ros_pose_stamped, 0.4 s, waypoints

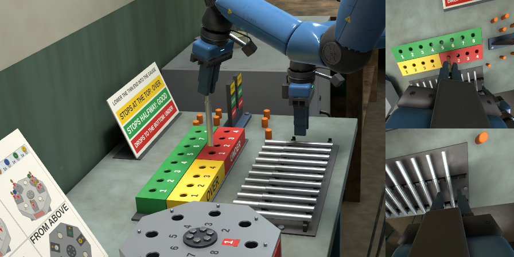R 307 -166 68, 2 0 -100, -9 -100 -1, 34. L 519 -65 207, 24 -12 -96, -47 -88 0, 10. Base. Camera 219 1328 681, 22 -90 -37, -98 -21 -8
right_pose: {position: {x: 0.3072, y: -0.1659, z: 0.0684}, orientation: {x: -0.999, y: 0.046, z: -0.009, w: 0.003}}
right_gripper: {position: 0.0341}
left_pose: {position: {x: 0.5187, y: -0.0654, z: 0.2072}, orientation: {x: 0.961, y: -0.243, z: 0.131, w: 0.031}}
left_gripper: {position: 0.0102}
base: {forward: 0.0000, left: 0.0000, turn_left: 0.000}

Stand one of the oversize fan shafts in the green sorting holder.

right_pose: {position: {x: 0.3045, y: -0.1660, z: 0.0664}, orientation: {x: -0.999, y: 0.049, z: -0.002, w: 0.002}}
left_pose: {position: {x: 0.5181, y: -0.0655, z: 0.2079}, orientation: {x: 0.961, y: -0.243, z: 0.131, w: 0.032}}
left_gripper: {position: 0.0072}
base: {forward: 0.0001, left: 0.0000, turn_left: 0.000}
